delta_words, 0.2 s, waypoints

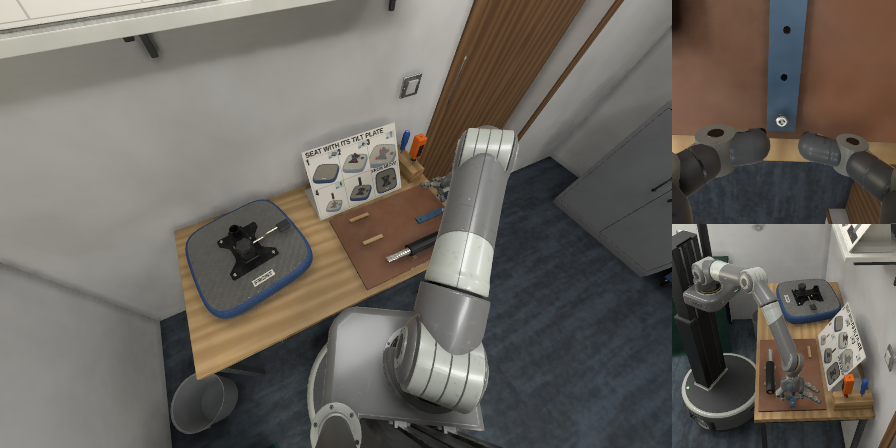R 466 869 654, -2 100 2, -44 -3 90, 20, tips 0 -22 158, 30 125 157, 0 21 160, -30 125 157. Base. Head 5 57. Camera 931, 0 84 54, 100 0 0

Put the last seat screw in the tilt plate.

R down 7 away 1 tipaway 0 open 1t500500500i500500500m500499500r500500501 B500500500
